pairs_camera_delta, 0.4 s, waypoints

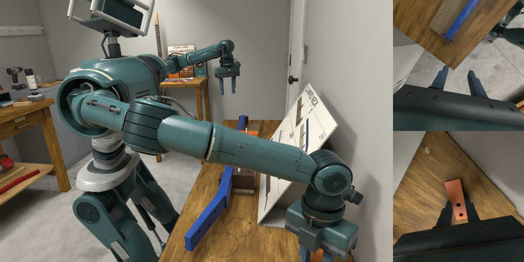R 228 263 518, 6 94 35, 65 23 -73, 29. L 152 -191 1307, 8 94 34, -97 15 -19, 46. Base. Camera 1338, -7 -93 -35

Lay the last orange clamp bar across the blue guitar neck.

R: position x=-26 y=-56 z=+1 rotation rx=-0.7 ry=-9.0 rz=-3.5 grip=-28 | base forward=+0 left=+0 turn_left=+0.0
